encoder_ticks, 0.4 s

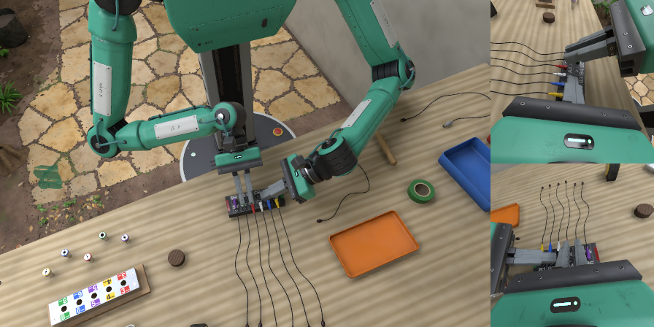R joints 17 25 -58 126 -21 -89 -117, 494 -91 57, 81 -6 -58, -7 -100 0, 11. L joints 31 27 -52 102 -99 58 -51, 490 -38 35, -5 -84 -55, -100 8 -2, 0. Torso joints 648. Camera 890 -167 865, -52 11 -85, 28 96 -5
2246,2333,1385,3486,1805,1030,719,11,2397,2357,1457,3210,927,2708,1464,0,648

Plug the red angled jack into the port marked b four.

2254,2315,1379,3452,1801,1044,725,11,2398,2355,1445,3199,912,2713,1470,0,647
